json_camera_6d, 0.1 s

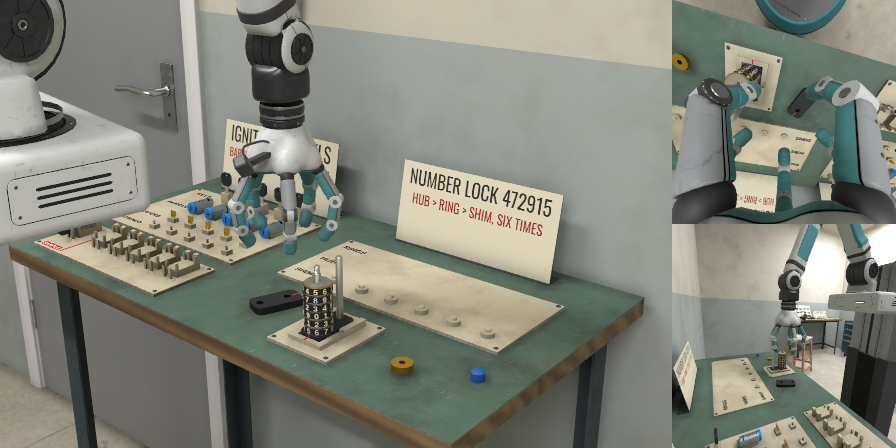R -69 7 1282, 1 94 35, -14 -34 93, 90, tips 0 -54 147, 50 -16 147, 31 43 147, -30 42 147, -50 -16 147. Base. Camera 593, -1 -94 -35
{"arm": {"position": [-0.069, 0.007, 1.282], "rotation": [-0.990, 0.061, -0.128, -0.141, -0.342, 0.929], "gripper": 0.090, "thumb": [0.000, -0.054, 0.147], "index": [0.050, -0.016, 0.147], "middle": [0.031, 0.043, 0.147], "ring": [-0.030, 0.042, 0.147], "little": [-0.050, -0.016, 0.147]}, "base": [0.000, 0.000, 0.000]}

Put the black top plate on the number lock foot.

{"arm": {"position": [-0.076, 0.011, 1.295], "rotation": [-0.970, 0.098, -0.224, -0.244, -0.340, 0.908], "gripper": 0.086, "thumb": [0.000, -0.053, 0.147], "index": [0.049, -0.016, 0.147], "middle": [0.030, 0.042, 0.147], "ring": [-0.030, 0.041, 0.147], "little": [-0.049, -0.016, 0.147]}, "base": [0.000, 0.000, 0.000]}
